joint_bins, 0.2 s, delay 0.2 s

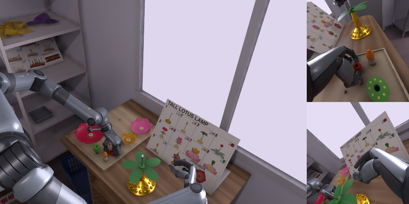R joints 20 36 11 65 108 -76 -2, 604 -316 186, -10 96 -24, 99 10 0, 12, tips 17 32 123, 25 61 124, 6 61 124, -13 40 67. L joints 51 45 -82 93 85 -31 -11, 500 31 7, -21 -9 -97, -45 89 2, 12, tips 17 -26 107, 26 -64 109, 6 -44 70, -13 -40 61. Torso joints 760. Base. Camera 66 -761 1034, 53 60 -60, 77 -64 5

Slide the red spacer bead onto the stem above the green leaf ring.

129 128 128 127 128 128 128 32 128 128 128 128 128 128 128 128 128 128 128 128 132 136 132 140 127 122 136 25 128 130 128 128 126 129 128 128 127 128 127 127 128 128 128 128
